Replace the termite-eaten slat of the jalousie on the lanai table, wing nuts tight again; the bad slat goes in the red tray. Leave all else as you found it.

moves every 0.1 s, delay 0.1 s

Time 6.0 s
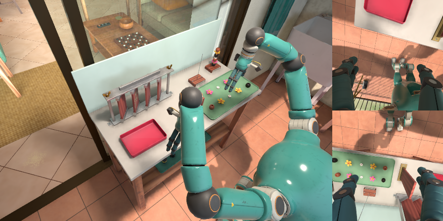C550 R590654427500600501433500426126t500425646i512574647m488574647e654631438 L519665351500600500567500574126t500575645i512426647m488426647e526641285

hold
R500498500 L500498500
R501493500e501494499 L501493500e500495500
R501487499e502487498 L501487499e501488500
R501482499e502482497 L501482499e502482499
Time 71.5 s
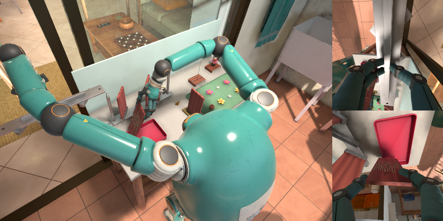C550 R476680398460589477551500414077t500449645i512531645m488555646e564620446 L384654383517598498445511583006t500511645i512488646m488488647e424611331

R507510488497487512500t500521499m500472499
R507509490497488510500t500519499i500499500m500473499
R506507492497490508500t500516499i500502500m500475499e510513506
R503504495498494505500t500514500i500504501m500477500e506507503
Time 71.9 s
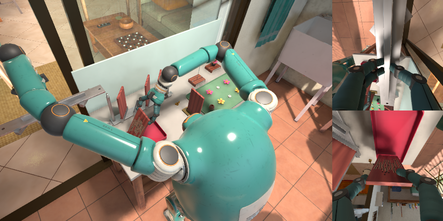C550 R478683393452581465566507425074t500449645i512527645m488555646e570628451 L384654383517598498445511583006t500511645i512488646m488488647e424611330

Rt500512500i500505501m500478500
hold
hold
Rt500515500i500499500m500475500
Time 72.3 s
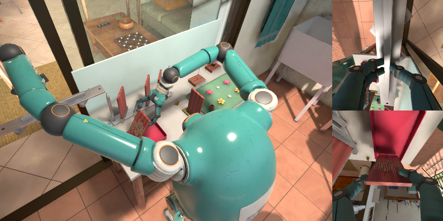C550 R478684392451579463568508428077t500449645i512531646m488555646e572630452 L384654383517598498445511583006t500511645i512488646m488488647e424611331

Rt500517499i500497499m500473499
Rt500518499
hold
Rt500517500m500474500
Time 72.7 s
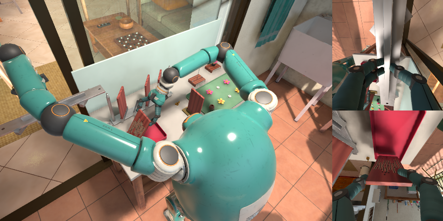C550 R478684392451579463568508427076t500449645i512529645m488555646e572630452 L384654383517598498445511583006t500511645i512488646m488488647e424611331

hold
R500500500t500515500i500501501m500476500
R496502495500502500500
R493506491499504499500
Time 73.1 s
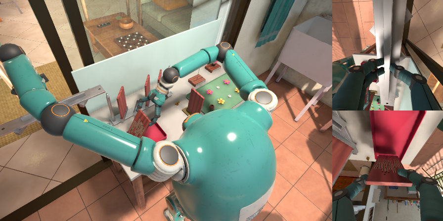C550 R478684391451579463568508427076t500449645i512530646m488556646e570630451 L384653383517598498445511583006t500511645i512488646m488488647e424611331

R492511490499504499500
R494516493500504499500
R503517500501502498500
R512517507502501496500
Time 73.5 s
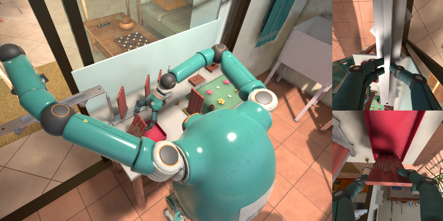C550 R475690389450580465564507423076t500449645i512530646m488556646e566631450 L384654383517598498445511583006t500511645i512488646m488488647e424611331

R516516512504500495500
R516516513505500495500
R516518512504500494500
R514520510504500494500t500514500
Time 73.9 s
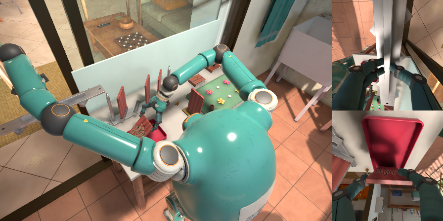C550 R483698394457585470564505423076t500449645i512530646m488556646e570633451 L384653383517598498445511583006t500511645i512488646m488488647e424611331

R512522509505500494500e499500500
R511522507505500494500e497501499
R509521506504500494500e496503499
R507520505504500495500e495504498
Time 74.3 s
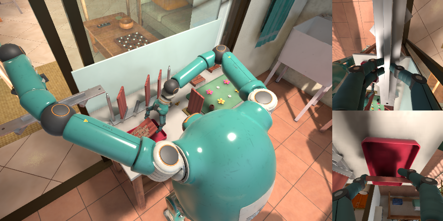C550 R488707397465590476565504424076t500449645i512530646m488556646e569634451 L384653383517598498445511583006t500511645i512488646m488488647e424611331

R506519504503500496500e494505498
R504518503503500496500
R503518502503500496500
R503516502503500496500
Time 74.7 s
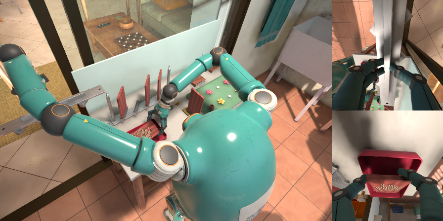C550 R490715399470593479565504424077t500449645i512530646m488556646e567636450 L384654383517598498445511583006t500511645i512488646m488488647e424611331

R503516502503500496500
R502513501t500511500m500481501
R501507501501500499500t500504500m500494501
R501503500t500499500i500501500m500501500
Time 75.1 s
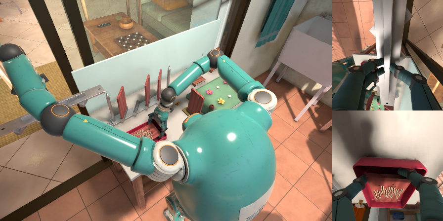C550 R491721400474595482565503424077t500449645i512530646m488556646e564639449 L384654383517598498445511583006t500511645i512488646m488488647e424611330

Rt500498500i500502500m500502500
Rt500497500i500504500m500503500
Rt500496500i500505500m500504500
Rt500492500i500520500m500508500
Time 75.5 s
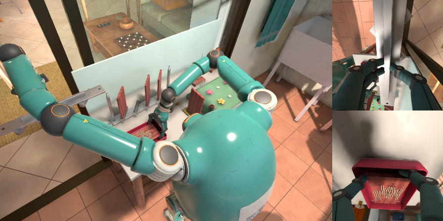C550 R491721400475595482565503424082t500446645i512533646m488559646e564639449 L384654383517598498445511583006t500511645i512488646m488488647e424611330

Rt500495500i500523500m500504500
Rt500498500m500500501
Ri500511500m500499500
Ri500506500m500499500
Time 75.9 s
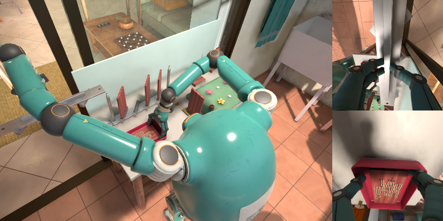C550 R491721399475595482565503424099t500443646i512555647m488562647e564639449 L384654383517598498445511583006t500511645i512488646m488488647e424611330

Ri500502500
Rm500499500
Rt500501500
Rt500507501i500496501m500496501
Rt500514501i500491501m500490501
Rt500521500i500485501m500485502
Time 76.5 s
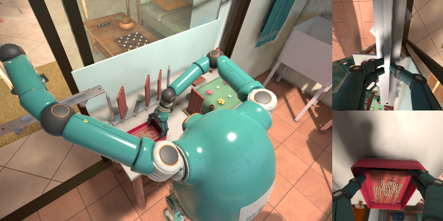C550 R491721400475595482565503424094t500446646i512556647m488559647e564639449 L384654383517598498445511583006t500511645i512488646m488488647e424611330

R500498500t500496500i500501500m500501500
R500492500500502499500t500487499i500507499m500504499
R501483500500504499500t500490499i500498499m500501498
R502469501500508498500t500507499i500491499m500492499
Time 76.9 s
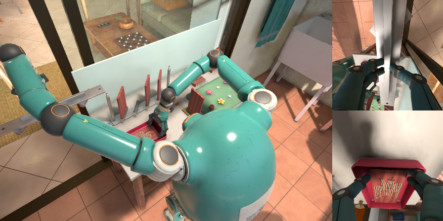C550 R491720399475595482564503423086t500449647i512552648m488554648e564638449 L384654383517598498445511583006t500511645i512488646m488488647e424611331

R504457502499513497500t500515499m500490499e506469500
R509451505499519496500t500513500i500489500m500488500e511463500
R514451508499523495500i500488500m500488500e516463500
R517451510499525494500i500488500m500488500
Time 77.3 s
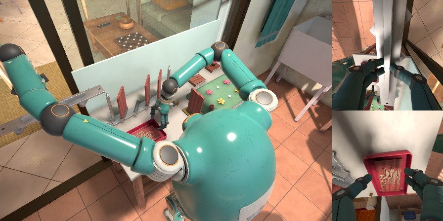C550 R493703401476596486548500412068t500458645i512542647m488545647e567626449 L384654383517598498445511583006t500511645i512488646m488488647e424611330

R517451510499526494500t500503500i500488500m500488500
R519453511499527494500t500511500i500488500m500488500
R523456513499528493500t500512500i500489500m500488500e524466495
R530464517498529493500t500512500i500494500m500494500
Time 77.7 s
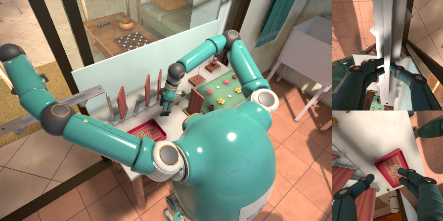C550 R502680406480598495505496400044t500466646i512526647m488529647e578607447 L384654383517598498445511583006t500511645i512488646m488488647e424611331

R536474522499529493500t500506500i500496500m500495500
R542486525499528493500t500506500m500496500
R544494527499527494500t500504499i500496499m500496499e542493501
R545499527499527494500t500511496i500491497m500491497e544496500
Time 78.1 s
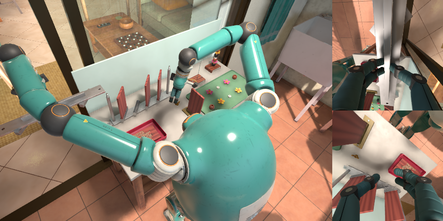C550 R519670415488599499462495408029t500476646i512521647m488522647e596601447 L384654383517598498445511583006t500511645i512488646m488488647e424611331

R544500527499526494500t500501500i500501500m500499500e543500499
R543500526499525494500t500499501i500503501e544500497
R541501524499523494500
R531500519500518495500
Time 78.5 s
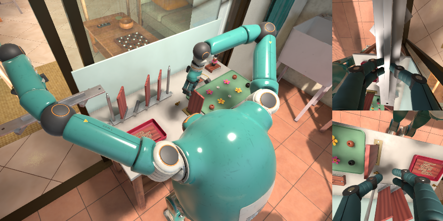C550 R539670425496600500429498429024t500479645i512520646m488520646e615602445 L384654383517598498445511583006t500511645i512488646m488488647e424611331

R520500512500511497500
R509500505500505499500
hold
R500500500500500499500
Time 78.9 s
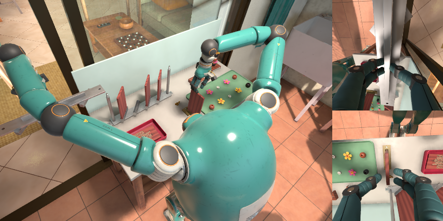C550 R547670429499600500420500440025t500478646i512521647m488520646e620603444 L384653383517598498445511583006t500511645i512488646m488488647e424611330

hold
hold
hold
hold
R500506500499500501500
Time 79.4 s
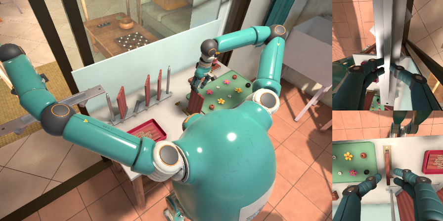C550 R547670429500600500420500440025t500478646i512521647m488520646e620603444 L384653383517598498445511583006t500511645i512488646m488488647e424611330

R501513500498500503500
R502520500498500503500
R502523500497500504500
R502521499497500504500
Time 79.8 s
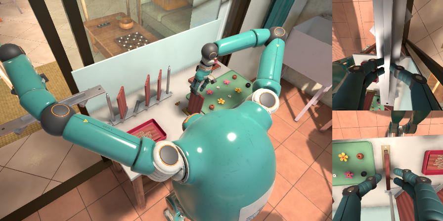C550 R547676429497600497420496440025t500478646i512521647m488520646e621606445 L384654383517598498445511583006t500511645i512488646m488488647e424611330

R502516499498500503500
R501509500
R500503500
hold
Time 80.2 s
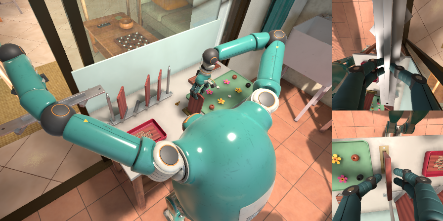C550 R548682429493600495420491441025t500478646i512521647m488520646e624609445 L384653383517598498445511583006t500511645i512488646m488488647e424611330

Rt500504500i500495500m500496500
Rt500505500m500495500
Rt500505500i500494500
Rt500505500i500494500m500495500
Rt500505500i500494500m500495500
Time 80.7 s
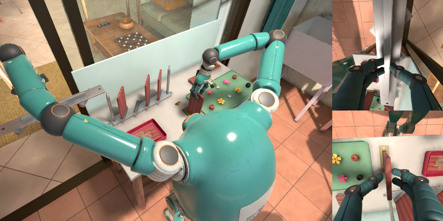C550 R547682429493600495420491441017t500482646i512517647m488517646e624609445 L384653383517598498445511583006t500511645i512488646m488488647e424611330

Rt500505500i500494500m500495500
Rt500505500i500494500m500495500
Rt500501500i500499500m500495500
Rt500507497i500494497m500495498
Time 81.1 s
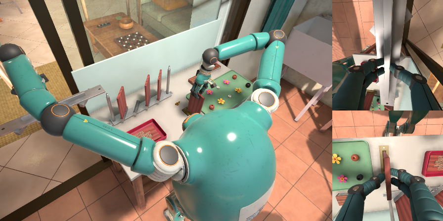C550 R547682429493600495420491440008t500486646i512511648m488511647e624609445 L384654383517598498445511583006t500511645i512488646m488488647e424611330

Rt500520489i500484492m500486493
Rt500531480i500475486m500477487
Rt500533478i500473485m500475486
R500499500t500532479
R500493500
R500485500t500531480e501492496
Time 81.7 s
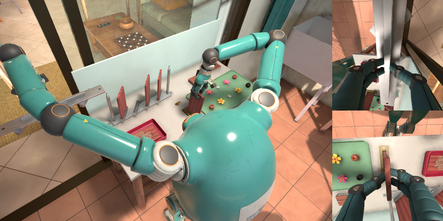C550 R547682429493600495420491440004t500489644i512510646m488510646e624609445 L384654383517598498445511583006t500511645i512488646m488488647e424611330

R501479500e503490495
R499477499e502491495
R490480496500503500500e491491499
R478485492500506500500e478490503
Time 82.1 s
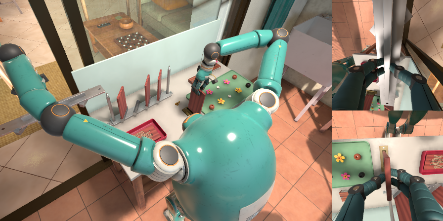C550 R547674429493600495420491441004t500489644i512510646m488510646e625606444 L384654383517598498445511583006t500511645i512488646m488488647e424611331

R464494487499508500500e459490505
R453498483499511500500e447489504
R449499482500512500500e443490501
R449500481500512500500e442493497
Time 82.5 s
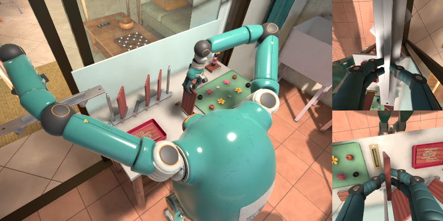C550 R530670424493600496412492453004t500489644i512510646m488510646e602600446 L384653383517598498445511583006t500511645i512488646m488488647e424611330

R449501481500513500500e444494493
R448499481500513501500e448493488
R449500481500512501500e448497485
R449500481500512501500e450499482
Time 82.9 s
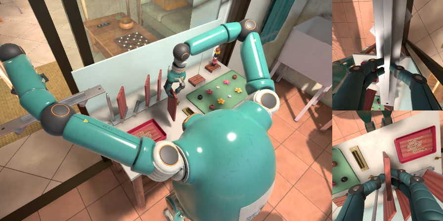C550 R507670417492600497405492470004t500489644i512510646m488510646e578598442 L384653383517598498445511583006t500511645i512488646m488488647e424611330

R449501482500513501500e451501479
R449500482500513501500e454502476
R450500482500512500500e453505472
R449499481500512500500e455507469
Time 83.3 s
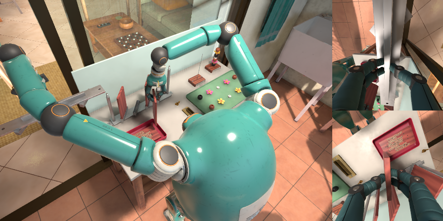C550 R484671410492600499401492489004t500489644i512510646m488510646e556599433 L384654383517598498445511583006t500511645i512488646m488488647e424611330

R449501481500513501500e457511467
R450501484500513501500e460514465
R454499496500511501500
R462502510500509501500
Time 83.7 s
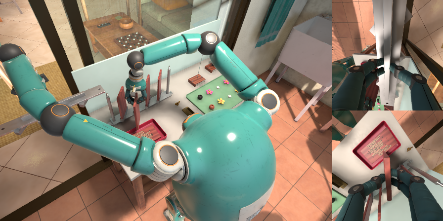C550 R464671404492600500400492506004t500489644i512510646m488510646e541603422 L384653383517598498445511583006t500511645i512488646m488488647e424611330

R479502528500506501500
R495501541
R502502547
R503502546
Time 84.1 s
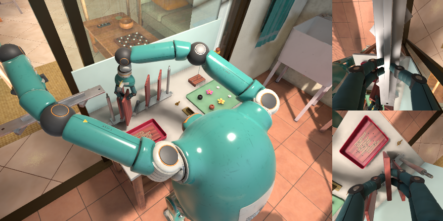C550 R454672414492600501401492515004t500489644i512510646m488510646e534611418 L384654383517598498445511583006t500511645i512488646m488488647e424611330

R503502544e503507509
R503502543
R503501534
R502501523
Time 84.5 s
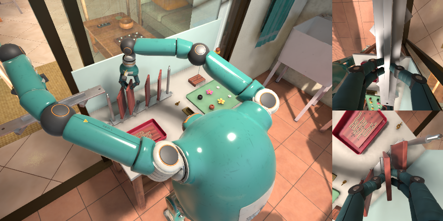C550 R456673436491600500401491515004t500489644i512510646m488510646e535617423 L384654383517598498445511583006t500511645i512488646m488488647e424611330

R501500511
hold
hold
hold
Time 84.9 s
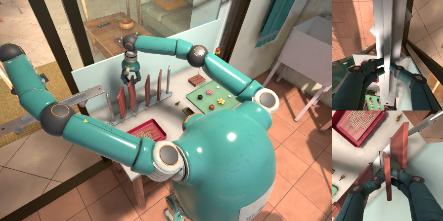C550 R457673440491600501401491514004t500489644i512510646m488510646e535618423 L384653383517598498445511583006t500511645i512488646m488488647e424611330

R500500500
Rt500531481m500474486
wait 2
R502500500
R504501500501501500500
R505501500501501501500 Lt500470482i500526486m500530482
